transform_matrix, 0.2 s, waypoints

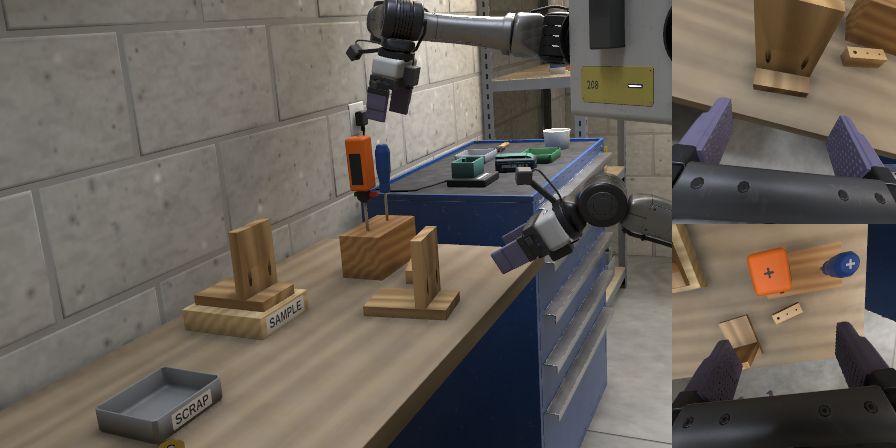R 486 -165 335, 16 -20 -97, -73 -68 1, 94. L 412 143 109, 66 -56 -50, -64 -76 0, 94. Base. Camera 1027 1216 471, -28 -93 -23, -95 31 -10
right matrix: 0.659 -0.734 0.162 0.486 -0.708 -0.679 -0.197 -0.165 0.254 0.015 -0.967 0.335; gripper: 0.094
left matrix: 0.383 -0.644 0.662 0.412 -0.324 -0.765 -0.557 0.143 0.865 -0.001 -0.501 0.109; gripper: 0.094
base: 0.000 0.000 0.000

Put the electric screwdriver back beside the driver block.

done
